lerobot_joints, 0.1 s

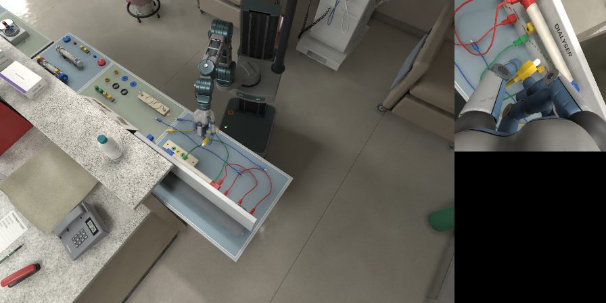R joints 44 -44 -6 114 -5 37 97, 620 -90 1089, 57 7 -82, -1 -100 -9, 10, tips 0 -33 167, -17 0 125, 0 -4 145, 23 0 95. Torso joints 580. Base. Camera 1149 227 2247, -39 -14 -91, -29 96 -3
{"j1.pos": 43.9, "j2.pos": -44.0, "j3.pos": -6.0, "j4.pos": 113.7, "j5.pos": -4.9, "j6.pos": 37.4, "j7.pos": 96.7, "grip.pos": 6, "thumb_x.pos": 0.0, "thumb_y.pos": -33.0, "thumb_z.pos": 167.0, "index_x.pos": -16.7, "index_y.pos": 0.0, "index_z.pos": 124.6, "middle_x.pos": 0.0, "middle_y.pos": -3.9, "middle_z.pos": 145.3, "ring_x.pos": 22.6, "ring_y.pos": 0.0, "ring_z.pos": 95.4, "t1.pos": 579.9, "forward.pos": 0.0, "left.pos": 0.0, "turn_left.pos": 0.0}

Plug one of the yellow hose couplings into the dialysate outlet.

{"j1.pos": 38.8, "j2.pos": -42.8, "j3.pos": 1.4, "j4.pos": 113.7, "j5.pos": -0.5, "j6.pos": 32.8, "j7.pos": 101.0, "grip.pos": 0, "thumb_x.pos": 0.0, "thumb_y.pos": -15.7, "thumb_z.pos": 163.5, "index_x.pos": -20.2, "index_y.pos": 0.0, "index_z.pos": 120.5, "middle_x.pos": 0.0, "middle_y.pos": -19.6, "middle_z.pos": 131.5, "ring_x.pos": 23.4, "ring_y.pos": 0.0, "ring_z.pos": 98.9, "t1.pos": 579.9, "forward.pos": 0.0, "left.pos": 0.0, "turn_left.pos": 0.0}
